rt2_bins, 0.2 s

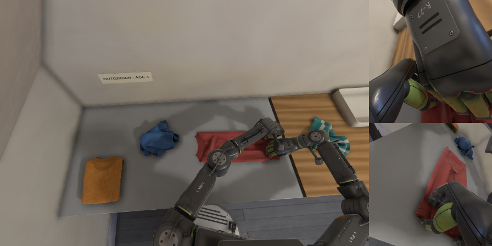R 502 -222 19, -1 -1 -100, -25 97 -1, 36, tips 15 21 124, 21 72 126, 5 72 125, -12 73 122, -28 74 110. L 602 -198 17, 4 2 -100, -53 84 -1, 36, tips 15 -21 124, 21 -72 126, 4 -72 125, -13 -73 121, -28 -75 109. Base. Camera 121 188 920, 45 10 -89, 22 -98 0

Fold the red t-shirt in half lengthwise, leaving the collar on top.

0 128 128 127 135 130 128 159 128 128 128 128 128 127 128 128 128 128 128 128 128 128 128 128 127 127 131 131 128 157 128 128 128 128 128 128 128 128 128 128 128 128 128 128 128 128 128 128
